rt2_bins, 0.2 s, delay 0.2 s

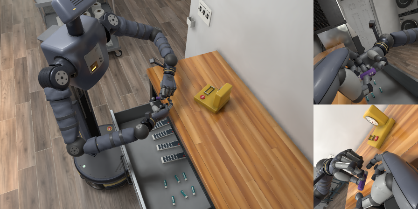R 472 25 1113, -46 89 3, 87 45 -18, 43, tips 15 8 118, 15 87 121, 6 44 71, -10 40 63, -22 39 56. L 472 23 1109, -4 -59 -80, -48 72 -51, 2, tips 18 -34 107, 19 -57 108, 6 -44 63, -10 -42 56, -22 -42 51. Camera 796 -755 2108, -26 58 -78, 91 41 0

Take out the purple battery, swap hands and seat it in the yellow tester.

0 124 101 128 125 125 122 130 129 128 129 128 128 128 128 128 128 128 128 129 128 128 129 132 143 121 134 127 141 255 128 128 128 128 128 128 128 128 128 128 128 128 128 128 128
